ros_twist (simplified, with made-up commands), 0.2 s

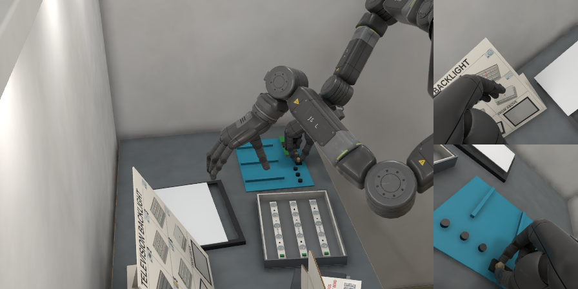R 340 -375 825, 5 0 -100, 100 1 5, 0, tips 15 35 124, 16 56 125, 7 43 71, -10 40 63, -21 40 57. L 553 63 1053, 0 0 -100, -100 0 0, 96, tips 15 12 123, 21 -106 124, 4 -106 125, -13 -107 122, -28 -104 102. Base. Camera 685 1439 1827, -5 -89 -46, -99 9 -5

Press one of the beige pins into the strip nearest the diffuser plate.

right_twist: {linear: {x: 0.003, y: 0.000, z: 0.020}, angular: {x: 0.00, y: 0.00, z: 0.00}}
right_gripper: {position: 0.000}
right_thumb: {thumb_x: 0.000, thumb_y: 0.000, thumb_z: 0.000}
right_index: {index_x: 0.000, index_y: 0.000, index_z: 0.000}
right_middle: {middle_x: 0.000, middle_y: 0.001, middle_z: -0.014}
right_ring: {ring_x: 0.000, ring_y: -0.001, ring_z: -0.014}
right_little: {little_x: 0.003, little_y: 0.000, little_z: -0.006}
left_twist: {linear: {x: 0.000, y: 0.000, z: 0.000}, angular: {x: 0.00, y: 0.00, z: 0.00}}
left_gripper: {position: 0.096}
left_thumb: {thumb_x: 0.000, thumb_y: 0.000, thumb_z: 0.000}
left_index: {index_x: 0.000, index_y: 0.000, index_z: 0.000}
left_middle: {middle_x: 0.000, middle_y: 0.000, middle_z: 0.000}
left_ring: {ring_x: 0.000, ring_y: 0.000, ring_z: 0.000}
left_little: {little_x: 0.000, little_y: 0.000, little_z: 0.000}
cmd_vel: {linear: {x: 0.000, y: 0.000}, angular: {z: 0.00}}
